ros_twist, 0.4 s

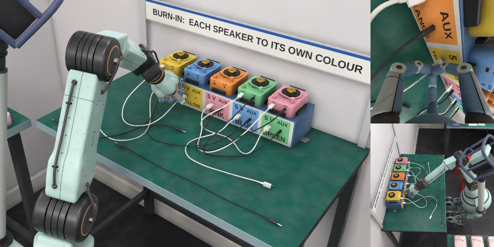R 595 126 46, 62 -13 -77, 43 -77 48, 0, tips 0 -9 132, 5 3 130, -8 5 132. Base. Camera -481 -704 828, 67 50 -54, 60 -80 1

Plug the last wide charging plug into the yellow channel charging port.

twist: {linear: {x: 0.018, y: 0.001, z: 0.000}, angular: {x: 0.00, y: 0.00, z: 0.00}}
gripper: {position: 0.000}
thumb: {thumb_x: 0.000, thumb_y: 0.017, thumb_z: -0.012}
index: {index_x: -0.018, index_y: -0.010, index_z: -0.019}
middle: {middle_x: 0.019, middle_y: -0.011, middle_z: -0.020}
cmd_vel: {linear: {x: 0.000, y: 0.000}, angular: {z: 0.000}}
